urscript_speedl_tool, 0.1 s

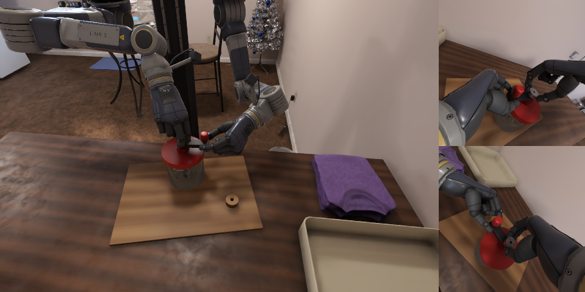R -102 383 449, 0 100 0, 41 0 -91, 22, tips 16 29 124, 23 65 125, 6 66 125, -10 43 56, -22 42 51. L -40 405 447, -91 41 3, 4 0 100, 7, tips 16 -32 124, 15 -62 125, 6 -45 63, -10 -43 56, -22 -42 51. Base. Camera 556, 0 68 73, 100 0 0

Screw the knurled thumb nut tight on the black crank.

speedl(in_tool([0.002, 0.003, 0.002, 0.00, 0.02, 1.95]), a=5) # right
rq_move(238) # right
set_thumb([0.000, 0.000, 0.000]) # right
set_index([0.000, 0.000, 0.000]) # right
set_middle([0.000, 0.000, 0.000]) # right
set_ring([0.000, 0.000, 0.000]) # right
set_little([0.000, 0.000, 0.000]) # right
speedl(in_tool([0.000, 0.000, 0.000, 0.00, 0.00, 0.00]), a=5) # left
rq_move(255) # left
set_thumb([0.000, 0.000, 0.000]) # left
set_index([0.000, 0.000, 0.000]) # left
set_middle([0.000, 0.000, 0.000]) # left
set_ring([0.000, 0.000, 0.000]) # left
set_little([0.000, 0.000, 0.000]) # left
set_base([0.000, 0.000, 0.00])
